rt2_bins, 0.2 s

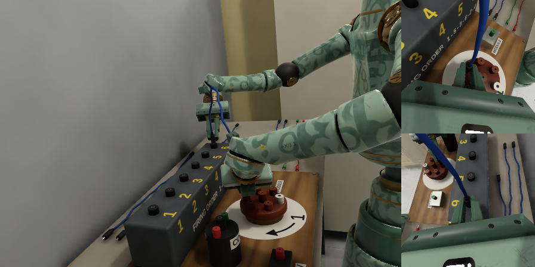R 577 87 961, -9 72 -69, 99 13 1, 13. L 440 317 891, 18 -68 -71, -97 -25 -1, 13. Base. Camera 298 1022 1266, 31 -91 -29, -95 -28 -14

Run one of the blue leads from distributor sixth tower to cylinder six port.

0 128 128 124 128 128 128 255 128 128 128 128 128 128 255 128 128 128
